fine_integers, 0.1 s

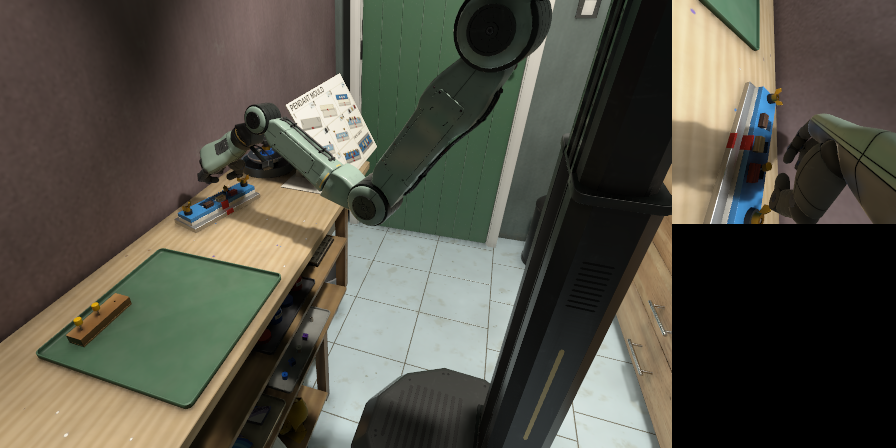R 755 -135 81, 37 -48 -80, 76 65 -4, 8, tips 22 37 129, 23 76 131, 8 53 89, -13 48 80. Base. Camera 65 713 585, 32 -78 -54, -93 -37 -2
75492,-13490,8069,10501,23105,-4042,850,2232,3677,12866,2345,7624,13081,833,5250,8922,-1327,4836,7951,0,0,0

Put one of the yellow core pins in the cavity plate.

75341,-13392,7941,10208,22507,-4447,835,2225,3687,12865,2342,7604,13081,832,5252,8935,-1325,4836,7930,-5,0,4
